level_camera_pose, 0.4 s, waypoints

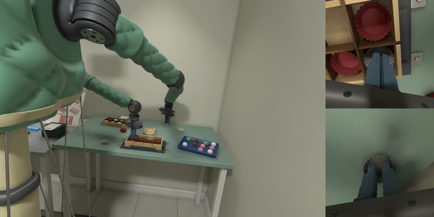R 84 519 1480, 0 100 -1, -76 0 65, 10. L -157 505 1103, 0 100 0, -90 0 44, 3. Base. Camera 541, 2 26 97, 100 -9 0
R521630620500600499424500565010 L461626526500600500410500544003 B500500500

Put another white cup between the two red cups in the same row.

R518616610500600499424500566013 L453618537500600500410500544006
